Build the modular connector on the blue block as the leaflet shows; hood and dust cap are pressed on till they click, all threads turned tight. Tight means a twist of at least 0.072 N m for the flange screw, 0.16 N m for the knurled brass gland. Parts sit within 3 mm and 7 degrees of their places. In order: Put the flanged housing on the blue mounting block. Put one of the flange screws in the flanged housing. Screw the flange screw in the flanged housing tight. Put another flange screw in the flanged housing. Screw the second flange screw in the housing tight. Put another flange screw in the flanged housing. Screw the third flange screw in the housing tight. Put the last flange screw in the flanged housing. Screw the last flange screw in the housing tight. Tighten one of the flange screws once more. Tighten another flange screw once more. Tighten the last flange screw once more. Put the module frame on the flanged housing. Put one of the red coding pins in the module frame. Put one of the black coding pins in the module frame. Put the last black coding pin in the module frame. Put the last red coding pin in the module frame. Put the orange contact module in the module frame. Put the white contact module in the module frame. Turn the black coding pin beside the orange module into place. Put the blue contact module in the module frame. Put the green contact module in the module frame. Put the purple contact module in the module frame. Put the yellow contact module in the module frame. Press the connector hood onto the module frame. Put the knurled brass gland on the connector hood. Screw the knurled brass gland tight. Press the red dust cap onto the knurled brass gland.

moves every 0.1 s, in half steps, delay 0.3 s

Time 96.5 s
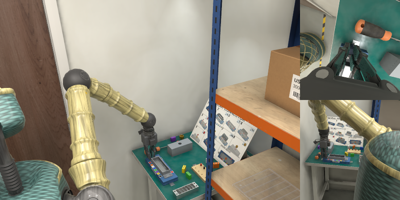C525 R486744574499600500590501543012e415605520

R514500478e515494500
R516500498e517504507
R507500518e505510509
R493500527e492512508
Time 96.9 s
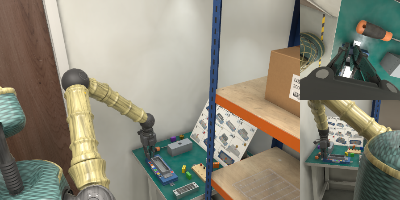C525 R486744572500600502590499544013e415604519

R484500517e485506500
R481500499e483498493
R491498479e493490491
R506500470e508486492
